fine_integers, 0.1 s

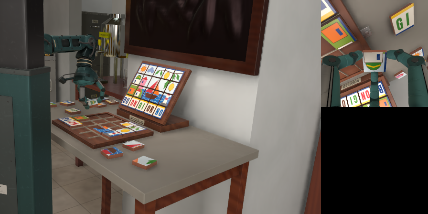R 258 -105 871, 29 -8 -95, 96 1 29, 55, tips 0 -37 152, 32 19 152, -29 17 151. Base. Camera -957 -653 1195, 95 19 -24, 21 -97 6
25806,-10464,87104,20229,20273,2222,5478,0,-3656,15189,3246,1874,15211,-2860,1651,15121,0,0,0

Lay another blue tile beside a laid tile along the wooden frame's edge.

24038,-11598,86461,18739,23055,1463,3995,0,-2840,14961,2056,980,14819,-2050,1161,14839,1,0,1
